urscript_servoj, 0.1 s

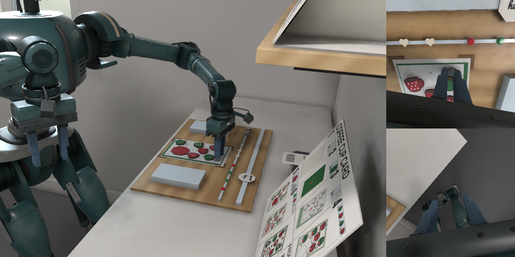R joints 79 61 -62 126 -83 108 -95, 350 -241 219, -1 0 -100, -34 -94 1, 45. L joints 67 56 -79 96 -103 83 -140, 467 299 37, 0 0 -100, 1 -100 0, 11. Torso joints 380. Base. Camera 952 -687 588, -47 79 -39, 85 52 3
servoj([1.3828, 1.0602, -1.0842, 2.2065, -1.4421, 1.8900, -1.6519]) # right
rq_move(151) # right
servoj([1.1756, 0.9779, -1.3842, 1.6792, -1.7995, 1.4500, -2.4375]) # left
rq_move(229) # left
set_torso([0.380])
set_base([0.000, 0.000, 0.0000])

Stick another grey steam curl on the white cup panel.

servoj([1.1853, 1.0418, -1.3639, 1.6575, -1.7692, 1.4594, -2.4832]) # left
rq_move(178) # left
